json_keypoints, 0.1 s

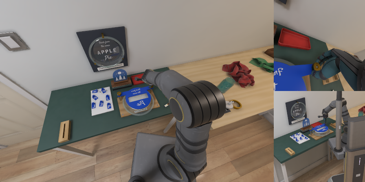R 488 130 900, 0 0 -100, 93 -36 0, 25, tips 13 21 105, 20 59 106, 5 59 106. Base. Camera 13 169 1460, 59 8 -80, 13 -99 0
{"arm": {"points": [487.5, 130.1, 1019.7, 466.6, 137.9, 899.6, 508.7, 121.4, 899.7], "thumb": [12.9, 20.8, 104.6], "index": [19.8, 58.6, 105.5], "middle": [5.3, 58.6, 105.5]}, "base": [0.0, 0.0, 0.000]}

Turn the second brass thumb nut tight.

{"arm": {"points": [488.0, 129.8, 1020.3, 475.9, 134.2, 900.3, 500.4, 124.6, 900.3], "thumb": [14.4, 37.9, 99.8], "index": [18.9, 48.8, 103.1], "middle": [5.3, 49.6, 102.3]}, "base": [0.1, 0.0, 0.000]}
